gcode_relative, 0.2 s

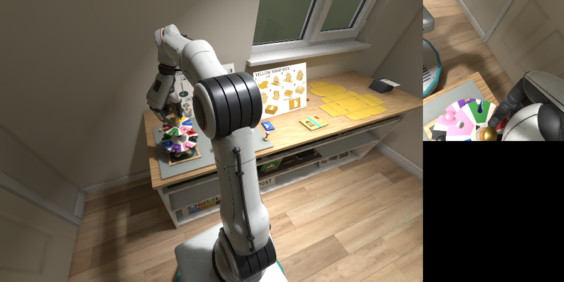R 599 12 238, 11 -30 -95, -27 91 -32, 13, tips 22 42 177, 22 91 179, 9 62 106, -14 57 94, -30 56 85. Camera 14 121 688, 62 -31 -72, -44 -90 0

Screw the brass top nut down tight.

G91 G1 X0.4 Y0.2 Z-0.5 A0.2 B0.1 C-14.6 S0.0
M100 (thumb) 0.8 6.2 -1.6
M100 (index) 0.9 -3.7 -1.6
M100 (middle) 0.3 0.5 -2.2
M100 (ring) 0.1 0.0 -2.5
M100 (little) 0.0 0.0 -2.5
